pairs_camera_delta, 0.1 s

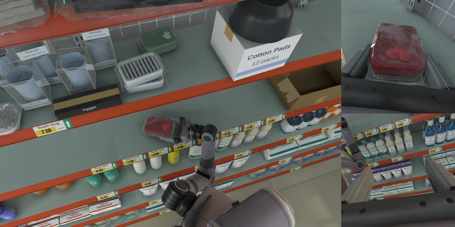R 656 399 851, -31 -59 75, 95 -21 23, 94. L -25 67 1159, -91 -8 40, 29 -83 48, 88. Camera 2222, 1 -50 -86

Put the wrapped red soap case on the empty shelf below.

R: position x=+0 y=+0 z=+0 | L: position x=+0 y=+5 z=+8 grip=+6
